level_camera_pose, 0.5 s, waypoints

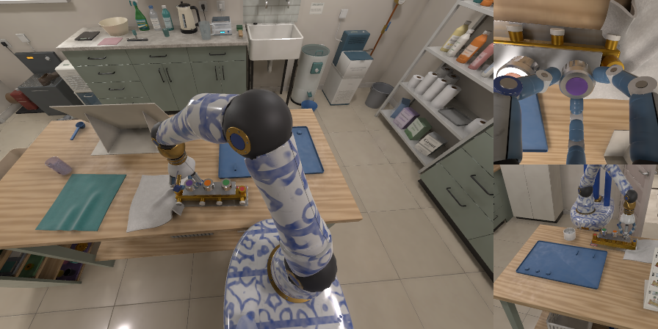R -219 592 343, -1 100 -1, -91 0 41, 41, tips 0 -29 146, 26 16 147, -21 14 147. Base. Head -4 54. Camera 1588, 0 81 59, 100 0 0
R445648336499600499409500541041t500500500i500500500m500500500 B500500500 E500500

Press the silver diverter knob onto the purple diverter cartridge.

R452629331499600499409500542076t500483500i514507500m481510500
